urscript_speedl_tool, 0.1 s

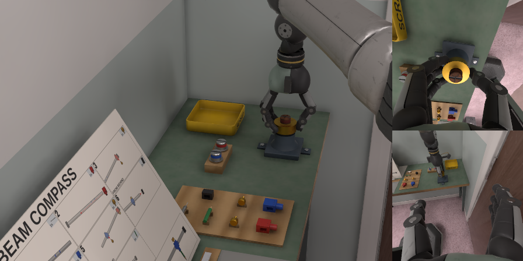R 588 482 1303, -80 50 33, 37 -2 93, 126, tips 0 -75 145, 23 74 147, 0 74 147, -23 74 147. L 191 706 1324, -1 100 0, 98 1 -21, 45, tips 0 29 145, 23 -25 147, 0 -34 147, -23 -24 146. Base. Camera 778, -1 48 88, 100 2 0

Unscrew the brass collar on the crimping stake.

speedl(in_tool([0.000, 0.000, 0.000, 0.00, 0.00, 0.00]), a=5) # right
rq_move(0) # right
set_thumb([0.000, 0.000, 0.000]) # right
set_index([0.000, 0.000, 0.000]) # right
set_middle([0.000, 0.000, 0.000]) # right
set_ring([0.000, 0.000, 0.000]) # right
speedl(in_tool([0.005, -0.001, -0.002, -0.04, 0.00, -0.82]), a=5) # left
rq_move(193) # left
set_thumb([0.000, 0.000, 0.000]) # left
set_index([0.000, 0.000, 0.000]) # left
set_middle([0.000, 0.000, 0.000]) # left
set_ring([0.000, 0.000, 0.000]) # left
set_base([0.000, 0.000, 0.00])
